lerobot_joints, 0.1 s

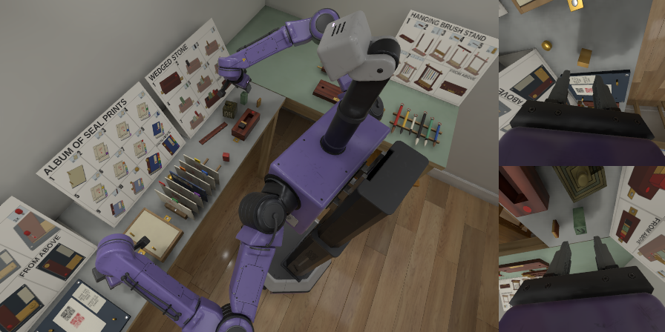R joints 123 16 47 92 73 100 -73, 539 -173 110, 11 -49 -86, 97 22 0, 44. L joints 128 132 70 121 16 117 -154, 287 633 95, 20 34 -92, -97 22 -13, 44. Torso joints 657. Base. Camera -43 462 949, 31 -39 -87, -72 -69 5
{"right_j1.pos": 123.4, "right_j2.pos": 15.6, "right_j3.pos": 47.3, "right_j4.pos": 91.6, "right_j5.pos": 72.7, "right_j6.pos": 100.3, "right_j7.pos": -72.8, "right_grip.pos": 47, "left_j1.pos": 128.4, "left_j2.pos": 132.3, "left_j3.pos": 70.1, "left_j4.pos": 120.9, "left_j5.pos": 16.2, "left_j6.pos": 117.0, "left_j7.pos": -154.4, "left_grip.pos": 47, "t1.pos": 656.6, "forward.pos": 0.0, "left.pos": 0.0, "turn_left.pos": 0.0}

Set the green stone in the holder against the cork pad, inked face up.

{"right_j1.pos": 120.3, "right_j2.pos": 15.5, "right_j3.pos": 46.6, "right_j4.pos": 91.3, "right_j5.pos": 71.4, "right_j6.pos": 97.9, "right_j7.pos": -70.2, "right_grip.pos": 47, "left_j1.pos": 128.4, "left_j2.pos": 132.3, "left_j3.pos": 70.1, "left_j4.pos": 121.0, "left_j5.pos": 16.2, "left_j6.pos": 117.0, "left_j7.pos": -154.4, "left_grip.pos": 47, "t1.pos": 656.6, "forward.pos": 0.0, "left.pos": 0.0, "turn_left.pos": 0.0}
